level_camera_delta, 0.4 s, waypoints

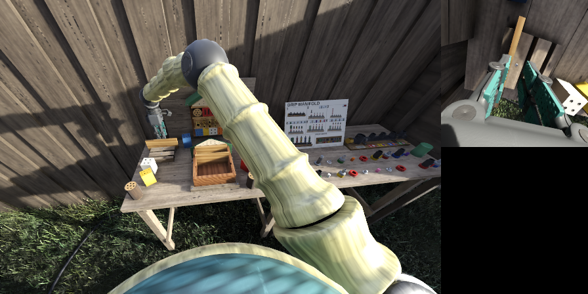R -351 535 704, 0 100 -2, 13 -2 -99, 23. Base. Camera 669, 0 67 74, 100 0 0

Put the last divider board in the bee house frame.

R482507508501500501500 B500500500
